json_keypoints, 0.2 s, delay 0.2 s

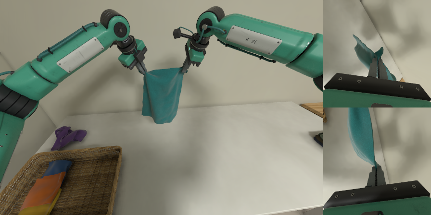R 691 -164 464, 45 20 -87, 89 -4 45, 3. L 692 29 462, 45 -32 -83, 57 -61 54, 4. Base. Head -5 36. Camera 144 -8 645, 80 -7 -59, -9 -100 0
{"right": {"points": [636.9, -188.6, 568.1, 681.2, -163.9, 458.7, 701.4, -164.8, 469.1]}, "left": {"points": [638.6, 68.1, 562.3, 699.3, 21.9, 468.9, 685.4, 36.9, 455.7]}, "base": [0.0, 0.0, 0.000], "head": [-0.088, 0.629]}

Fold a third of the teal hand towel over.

{"right": {"points": [636.7, -188.7, 568.1, 682.2, -164.1, 459.4, 700.3, -164.8, 468.7]}, "left": {"points": [638.5, 68.1, 562.4, 698.1, 23.2, 467.9, 686.6, 35.4, 456.9]}, "base": [0.1, 0.0, 0.000], "head": [-0.086, 0.630]}
